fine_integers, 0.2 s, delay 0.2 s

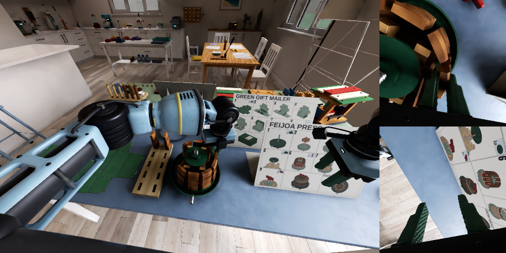R 419 -375 220, 0 -1 -100, 98 -22 0, 48. L 507 -55 158, 0 -1 -100, 29 -96 0, 13. Base. Camera 184 10 587, 73 9 -67, 12 -99 0
41934,-37509,22011,24451,19622,-55,4781,50670,-5487,15758,31036,4531,-21,1316,0,0,0

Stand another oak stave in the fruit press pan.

41934,-37511,22013,24450,19622,-55,4781,50630,-5470,14747,31046,4526,-21,0,-2,1,1
